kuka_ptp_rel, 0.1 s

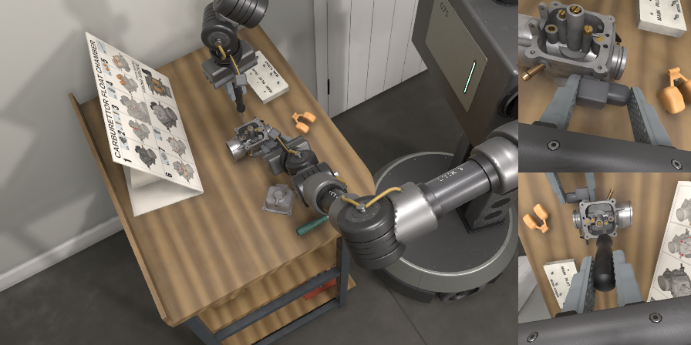R joints 126 6 -129 82 -62 41 -127, 585 -127 1035, 0 0 -100, 94 33 0, 19. L joints 89 15 -124 98 0 -7 -92, 525 -86 834, 17 -80 -57, -98 -21 0, 50. Torso joints 672. Base. Camera 623 654 1989, -3 -50 -86, -96 26 -12

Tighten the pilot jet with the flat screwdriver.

R: PTP_REL {A1 0.20, A2 -0.25, A3 -1.29, A4 0.66, A5 1.95, A6 -0.03, A7 -7.31}
R: GRIP(0.0)
L: GRIP(40.4)
